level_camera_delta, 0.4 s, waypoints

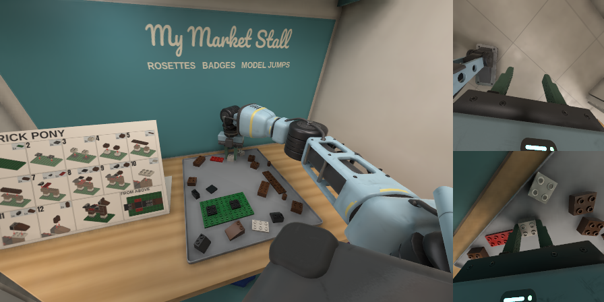R 23 404 617, 1 100 0, 96 -1 -26, 30. L -92 1026 -413, 23 95 -22, -71 0 -70, 60. Base. Head -45 31. Camera 1287, 0 52 86, 100 0 0

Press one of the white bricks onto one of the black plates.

R479490414500482500470 L500500500 B500500500
